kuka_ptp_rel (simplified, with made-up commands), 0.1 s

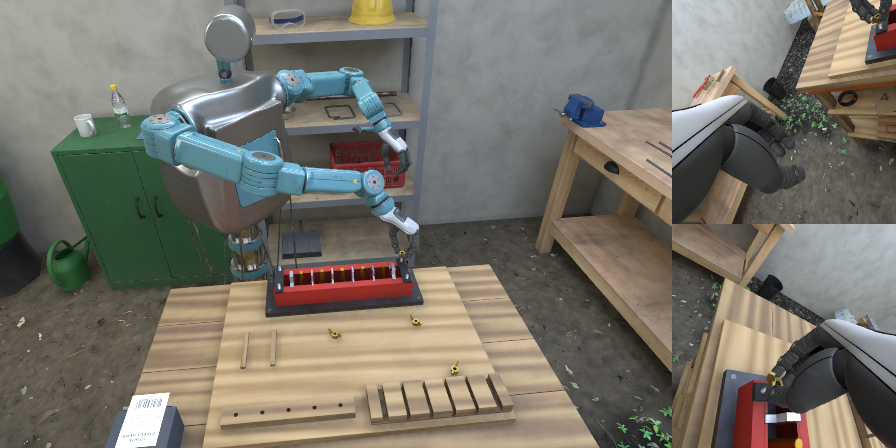R joints 86 -4 -105 52 58 -53 62, 611 44 977, 1 -3 -100, 98 17 0, 10, tips 15 32 125, 21 58 125, 3 56 126. L joints 49 80 -51 131 52 -66 54, 421 331 1056, 0 0 -100, -100 0 0, 23, tips 15 -28 124, 22 -66 125, 5 -67 125. Torso joints 394. Base. Camera 1027 -831 1716, -49 67 -56, 82 58 -3

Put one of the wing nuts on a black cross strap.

R: PTP_REL {A1 -0.74, A2 -0.43, A3 0.74, A4 -0.80, A5 -1.06, A6 -0.40, A7 -0.49}
R: GRIP(0.0)
L: PTP_REL {A1 0.10, A2 0.02, A3 0.06, A4 0.04, A5 0.12, A6 -0.09, A7 -0.04}
L: GRIP(23.7)
